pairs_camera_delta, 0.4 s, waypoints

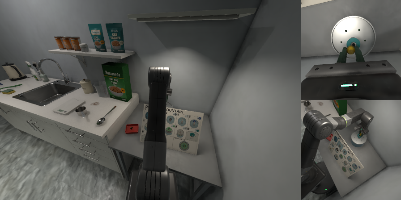R 137 1 952, 0 83 56, -95 -18 27, 25. Base. Camera 720, 0 -82 -57

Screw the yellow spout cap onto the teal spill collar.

position x=-10 y=+7 z=+8 rotation rx=+0.1 ry=-0.1 rz=+0.1 grip=-25 | base forward=+0 left=+0 turn_left=+0.0
